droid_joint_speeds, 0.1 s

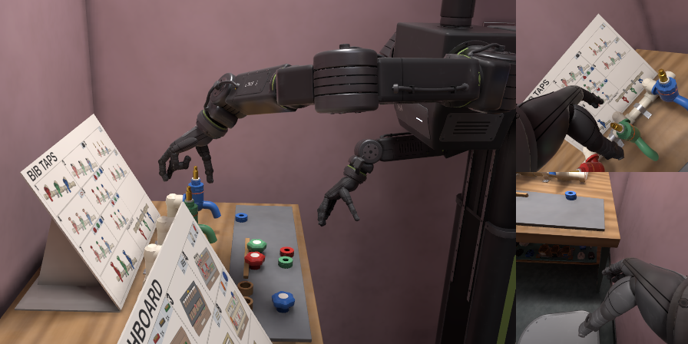R joints -54 3 10 136 24 -55 31, 207 -198 -25, -3 54 -84, 84 -44 -31, 81, tips 13 -10 103, 18 89 104, 3 90 105, -11 90 102, -24 88 86. L joints 95 26 -106 91 60 -55 64, 598 40 189, 0 0 -100, -96 26 0, 78, tips 13 6 104, 20 -84 106, 5 -86 106, -8 -34 55, -17 -33 50. Torso joints 759. Camera 573 1100 570, -11 -94 -33, -99 10 3

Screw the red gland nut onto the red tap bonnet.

[0.00, 0.00, 0.00, 0.00, 0.00, 0.00, 0.00, 0.00, 0.000, 0.000, 0.000, 0.000, 0.000, 0.000, 0.000, 0.000, 0.000, 0.000, 0.000, 0.000, 0.000, 0.000, 0.000, 0.05, 0.24, 0.02, 0.61, -0.13, -0.06, 0.08, 0.31, 0.000, -0.030, 0.000, 0.001, 0.016, -0.003, 0.000, 0.026, 0.001, 0.000, 0.000, 0.000, 0.000, 0.000, 0.000, 0.000]
